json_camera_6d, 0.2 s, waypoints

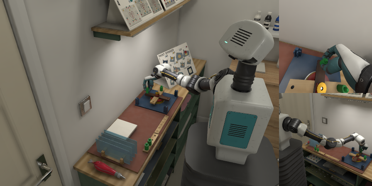R 62 -27 1669, -12 90 41, -75 -36 56, 17, tips 15 30 124, 24 61 126, 6 62 125, -10 43 56, -22 42 51. Base. Camera 970, -1 -84 -54
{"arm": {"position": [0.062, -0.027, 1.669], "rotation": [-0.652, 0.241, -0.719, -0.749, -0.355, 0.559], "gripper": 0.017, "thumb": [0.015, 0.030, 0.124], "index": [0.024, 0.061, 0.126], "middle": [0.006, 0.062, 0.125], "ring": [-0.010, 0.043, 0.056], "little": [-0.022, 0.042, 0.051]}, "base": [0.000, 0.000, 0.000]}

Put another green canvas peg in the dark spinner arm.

{"arm": {"position": [0.062, -0.022, 1.672], "rotation": [-0.651, 0.242, -0.719, -0.749, -0.355, 0.559], "gripper": 0.002, "thumb": [0.017, 0.043, 0.120], "index": [0.023, 0.053, 0.123], "middle": [0.006, 0.057, 0.123], "ring": [-0.010, 0.043, 0.056], "little": [-0.022, 0.042, 0.051]}, "base": [0.000, -0.001, 0.000]}
